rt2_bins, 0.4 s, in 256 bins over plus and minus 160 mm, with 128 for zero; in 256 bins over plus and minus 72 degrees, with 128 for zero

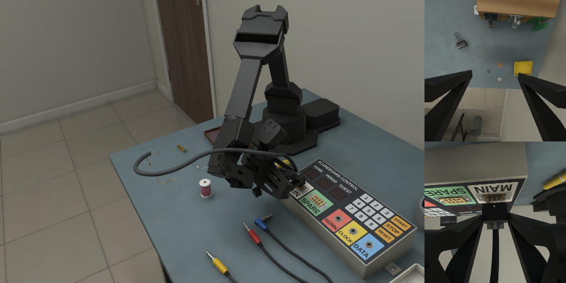R 216 -218 87, -89 2 -46, -2 -100 0, 32. L 396 470 201, -1 2 -100, 0 100 2, 66. Camera 639 284 618, -34 -76 -55, -88 46 -9

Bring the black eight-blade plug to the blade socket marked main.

0 128 128 127 128 128 128 170 128 128 128 128 128 128 0
